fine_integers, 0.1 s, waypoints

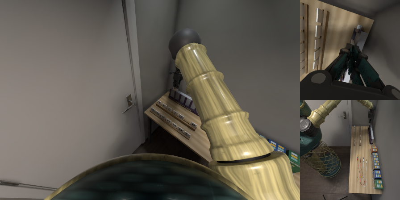R 940 -213 998, 0 0 -100, 76 -65 0, 4. Base. Head 2 48. Camera 129 3 1692, 67 2 -74, 3 -100 0
94020,-21290,99754,-28506,-13168,54,413,0,0,0,347,8385

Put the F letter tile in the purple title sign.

96939,-20392,98004,-28468,-13245,-84,0,9,0,3,450,8374
